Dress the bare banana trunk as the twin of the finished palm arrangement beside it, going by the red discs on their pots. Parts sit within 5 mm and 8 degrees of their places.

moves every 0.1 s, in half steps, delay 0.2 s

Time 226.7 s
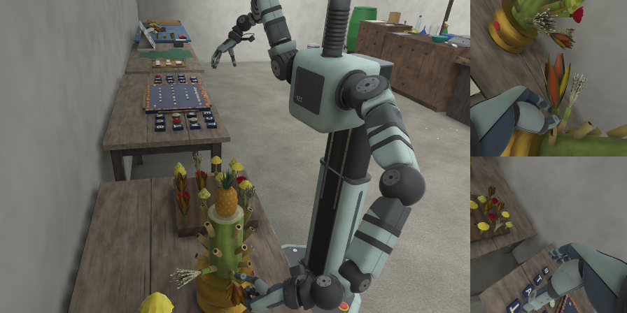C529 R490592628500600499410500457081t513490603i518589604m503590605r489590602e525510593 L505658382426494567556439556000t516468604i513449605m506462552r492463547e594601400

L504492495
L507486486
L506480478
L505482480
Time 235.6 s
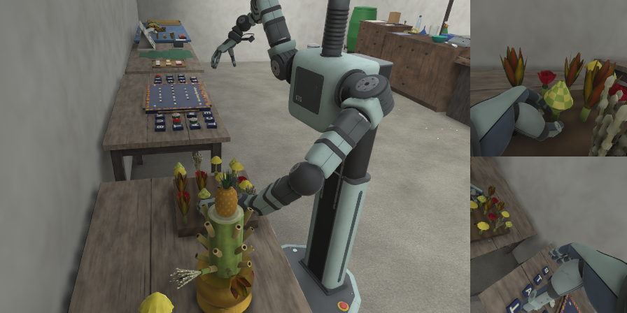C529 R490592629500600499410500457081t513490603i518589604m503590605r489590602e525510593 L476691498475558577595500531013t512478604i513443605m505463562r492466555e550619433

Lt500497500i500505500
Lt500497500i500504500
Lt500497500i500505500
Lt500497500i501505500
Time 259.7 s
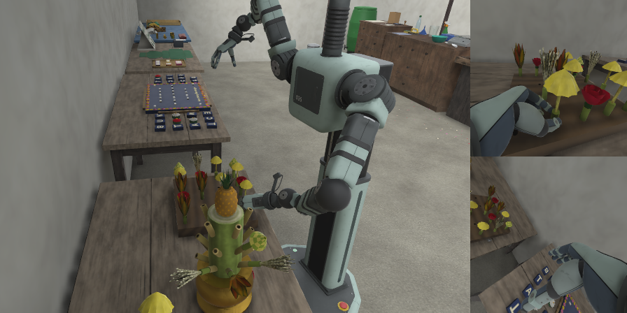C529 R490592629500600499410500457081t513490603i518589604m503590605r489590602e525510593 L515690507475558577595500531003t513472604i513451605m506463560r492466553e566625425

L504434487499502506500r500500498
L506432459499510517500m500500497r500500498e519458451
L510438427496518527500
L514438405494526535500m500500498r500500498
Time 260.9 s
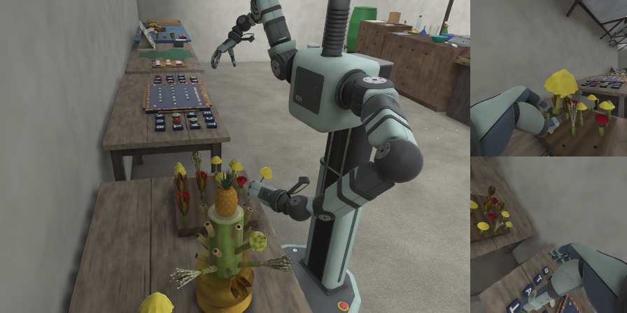C529 R490592628500600499410500457081t513490603i518589604m503590605r489590602e525510593 L521647461491558581591537483002t513471604i513451605m506462552r492465548e590580396

L505422405495502497500
L503422406496498498500
L501426410496494498500
L499434418496492498500
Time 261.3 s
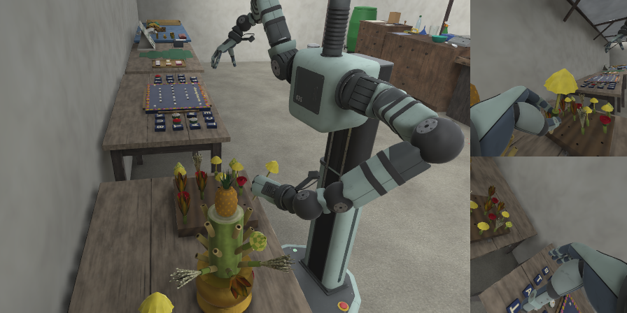C529 R490592628500600499410500457081t513490603i518589604m503590605r489590602e525510593 L522630440494561579591536480002t513471604i513451605m506462552r492464547e605570396

L498442426498492499500
L498452435498492499500
L496460443497490501500
L495474455497492501500
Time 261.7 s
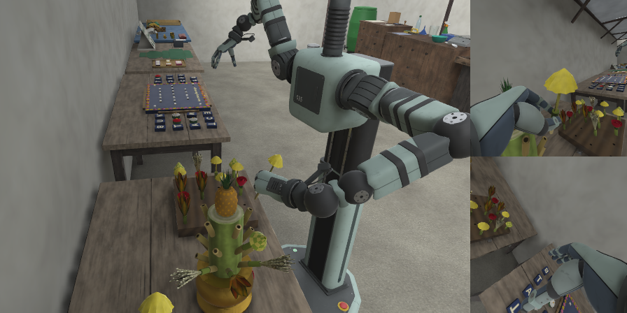C529 R490592628500600499410500457081t513490603i518589604m503590605r489590602e525510593 L521617423490562578593534485001t513471604i513451605m506462552r492464547e613569397

L495484464499494502500
L498492481
hold
hold
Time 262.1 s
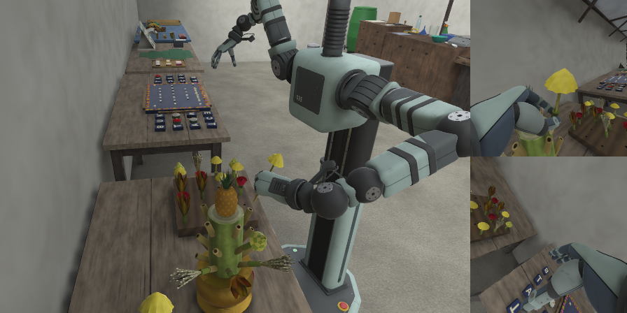C529 R490592628500600499410500457081t513490603i518589604m503590605r489590602e525510593 L520614415485563577593535489001t513471604i513451605m506462552r492464547e613568397

hold
hold
hold
L501498503
hold
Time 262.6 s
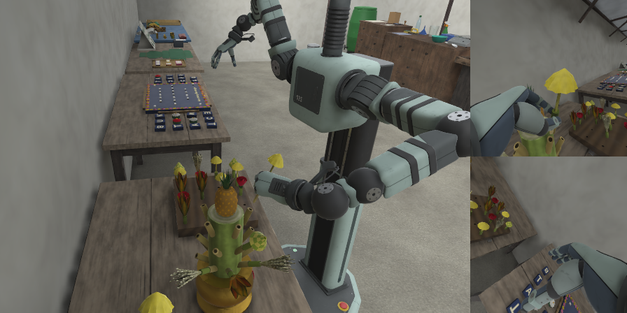C529 R490592628500600499410500457081t513490603i518589604m503590605r489590602e525510593 L520614415485563577593535489001t513471604i513451605m506462552r492464547e613568397

hold
L501500503
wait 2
L499508502499500497500
L497518501
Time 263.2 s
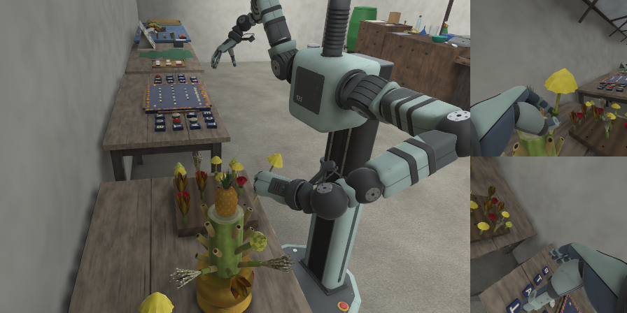C529 R490592628500600499410500457081t513490603i518589604m503590605r489590602e525510593 L520614415485563577593535489001t513471604i513451605m506462552r492464547e613568397

L497520501
L496516500
L497512501
L497510501
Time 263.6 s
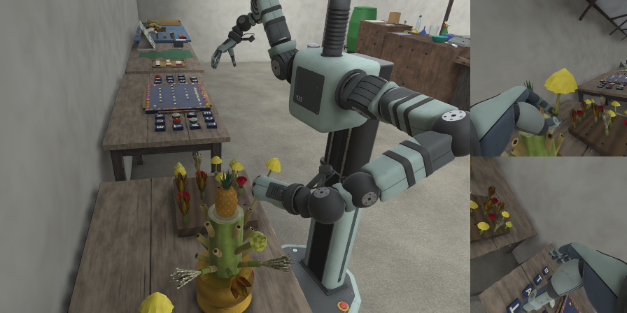C529 R490592628500600499410500457081t513490603i518589604m503590605r489590602e525510593 L519618415486563576593534489001t513471604i513451605m506462552r492464547e610568397

L498508499
L498508499
hold
hold
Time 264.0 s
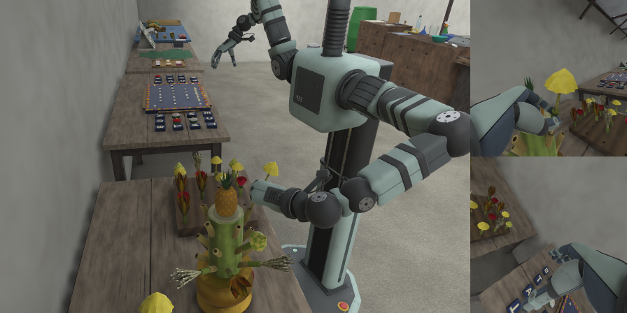C529 R490592628500600499410500457081t513490603i518589604m503590605r489590602e525510593 L518620415486563576593534489001t513471604i513451605m506462552r492464547e608568396

hold
L497510501
L494522499
L490528498
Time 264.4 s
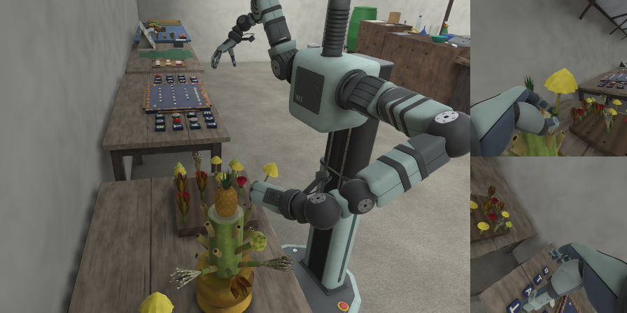C529 R490592628500600499410500457081t513490603i518589604m503590605r489590602e525510593 L517621415486563576593534489001t513471604i513451605m506462552r492464547e607568396

L490524498t501494498i501506499
L496516500t500498499i500502499
L499506502t500501500i500500499
Li500499499
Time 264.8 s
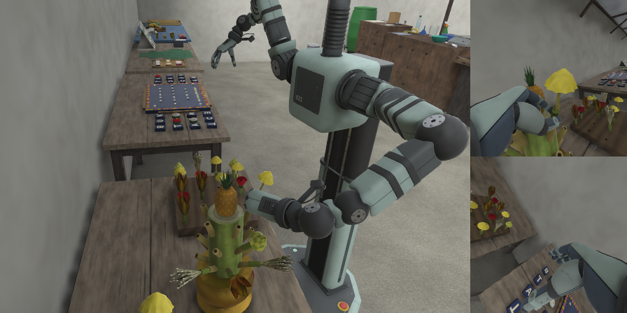C529 R490592628501600499410500457081t513490603i518589604m503590605r489590602e525510593 L515626414486563576593534489002t513471604i513451605m506462552r492464547e602570396

L502500501t500501500i500499500
L502500501t500501500i500499500
Lt500503500i500497500
Lt500507500i500493500m500501502r500501502
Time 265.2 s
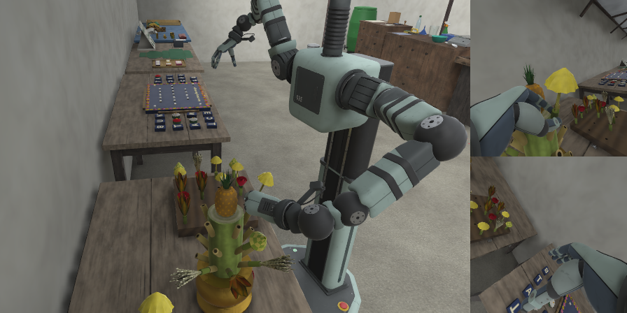C529 R490592628500600499410500457081t513490603i518589604m503590605r489590602e525510593 L515627414486563576593534489005t513473604i513449605m506462552r492464547e602570396

Lt500507500i500492501m500501504r500501504
Lm500500506r500500506
Lm500499506r500501505
L503496499i499499500m499500505r500501504
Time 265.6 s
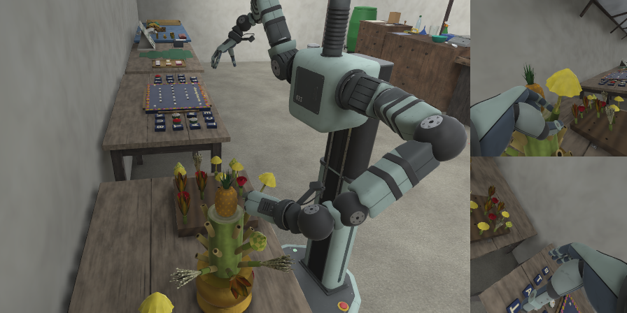C529 R490592628500600499410500457081t513490603i518589604m503590605r489590602e525510593 L515627414486563576593534489014t513479604i513442605m506463556r492465550e602570396

L505486485t499501500m499501504r500501503
L508472469
L512458457t500501500
L512446451498498499500m500500501
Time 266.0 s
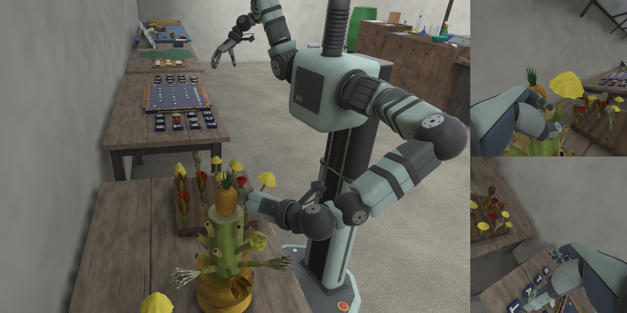C529 R490592628500600499410500457081t513490603i518589604m503590605r489590602e525510593 L516624411486563576593534489016t513480604i513441605m505464561r492466555e603569396

L506424454494498495500
L500402467487500490500
L493386497482500482500e506434512
L488384530478500476500e503426517
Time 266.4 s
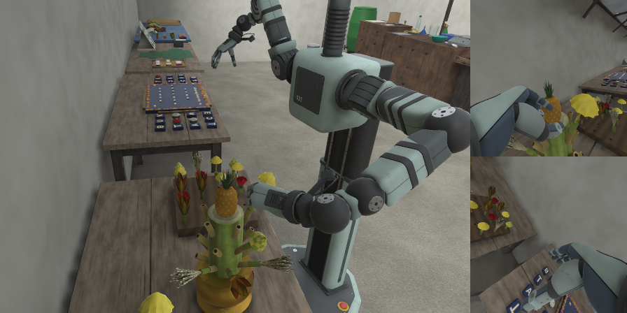C529 R490592628500600499410500457081t513490603i518589604m503590605r489590602e525510593 L517608401488567573595530488016t513481604i512440605m505464562r492466555e606562397

L491410571480500468500
L494448601481498465500
L501494614489498468500
L508530614496496471500
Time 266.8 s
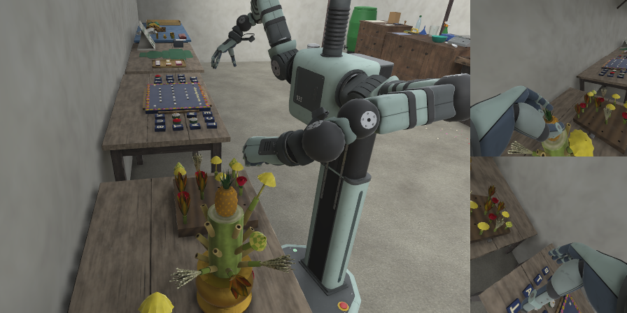C529 R490592628500600499410500457081t513490603i518589604m503590605r489590602e525510593 L515590414503578563599507486016t513481604i512440605m505464562r492466555e606547401

L509556606501494479500
L510570600505494485500
L511580594508494488500
L512584592508492493500
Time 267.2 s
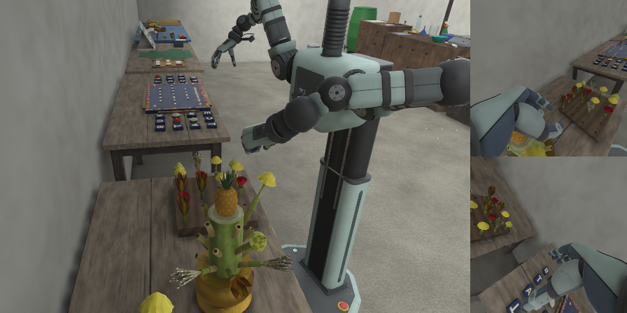C529 R490592628500600499410500457081t513490603i518589604m503590605r489590602e525510593 L516600437515577562599489490016t513481604i512440605m505464562r492466555e604545402

L512586587509490495500
L511588585511490496500
L509592584510488498500
L507592579508486502500
